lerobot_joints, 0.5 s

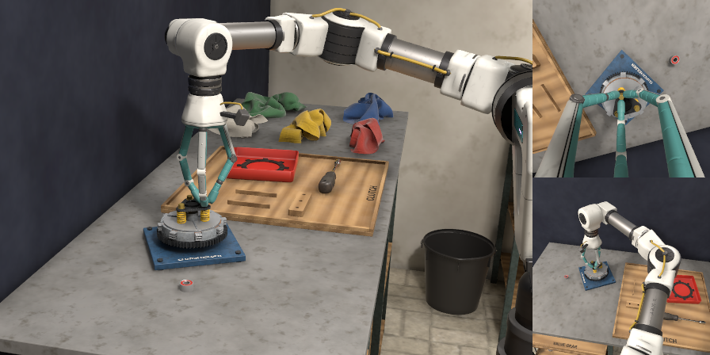R joints 110 17 -97 66 -77 92 -171, 637 7 106, 0 0 -100, 77 63 0, 9, tips 0 -10 200, 9 5 200, -10 6 200. Torso joints 258. Base. Camera 274 1241 609, 18 -92 -34, -98 -20 2
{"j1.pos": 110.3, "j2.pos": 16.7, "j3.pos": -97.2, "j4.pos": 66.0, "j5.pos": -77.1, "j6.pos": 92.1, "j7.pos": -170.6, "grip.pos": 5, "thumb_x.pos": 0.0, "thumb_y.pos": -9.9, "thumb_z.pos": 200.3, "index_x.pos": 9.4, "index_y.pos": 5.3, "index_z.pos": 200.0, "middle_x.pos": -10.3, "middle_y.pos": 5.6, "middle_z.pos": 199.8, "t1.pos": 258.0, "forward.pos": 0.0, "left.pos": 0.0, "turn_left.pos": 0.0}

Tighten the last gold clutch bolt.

{"j1.pos": 111.8, "j2.pos": 16.5, "j3.pos": -100.2, "j4.pos": 66.1, "j5.pos": -74.8, "j6.pos": 90.2, "j7.pos": -121.2, "grip.pos": 0, "thumb_x.pos": 0.0, "thumb_y.pos": 3.7, "thumb_z.pos": 194.5, "index_x.pos": -7.1, "index_y.pos": -4.3, "index_z.pos": 192.4, "middle_x.pos": 5.6, "middle_y.pos": -3.0, "middle_z.pos": 193.0, "t1.pos": 257.2, "forward.pos": -0.1, "left.pos": 0.0, "turn_left.pos": 0.0}
